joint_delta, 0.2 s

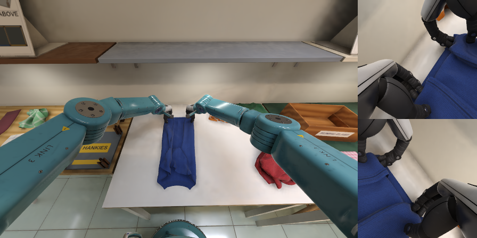R joints 78 10 -89 44 60 -39 28, 683 -83 799, 0 0 -100, 95 31 0, 25, tips 15 27 124, 21 68 125, 4 68 125. L joints 90 2 -125 40 89 -27 35, 681 58 799, 0 0 -100, -95 31 0, 23, tips 15 -27 124, 22 -65 126, 4 -65 125. Torso joints 283. Base. Head -1 46. Camera 158 -1 1339, 70 -1 -72, -2 -100 0

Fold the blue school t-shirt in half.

R499509498516493496511493t500504500i500497500m500497501 L499511514519467494520491t500496500i500507500m500505500
